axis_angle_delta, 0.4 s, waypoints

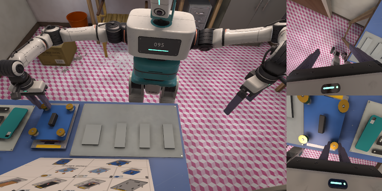R 421 -544 69, 0 0 -100, 16 -99 0, 31. L 399 353 216, 0 0 -100, 58 -82 0, 128. Base. Camera 797 -23 743, -60 -4 -80, -10 99 3

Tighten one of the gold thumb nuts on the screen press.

right position: 0.0 0.0 0.0; rotation: -0.01 0.01 -1.00 45.3; gripper: 2.2
left position: 0.0 0.0 0.0
